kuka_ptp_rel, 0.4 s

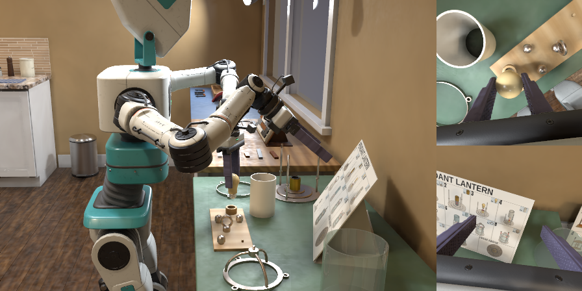R joints 75 63 -58 123 -128 83 58, 562 -292 325, 76 -5 -64, -7 -100 0, 128. L joints 99 16 -106 113 -91 72 67, 354 5 125, 5 -4 -100, -51 -86 1, 48. Torso joints 396. Base. Camera 182 -1510 682, 8 96 -27, 100 -8 1

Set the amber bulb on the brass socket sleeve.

L: PTP_REL {A1 6.72, A2 8.33, A3 5.07, A4 14.67, A5 -9.46, A6 -2.55, A7 10.04}
L: GRIP(42.1)
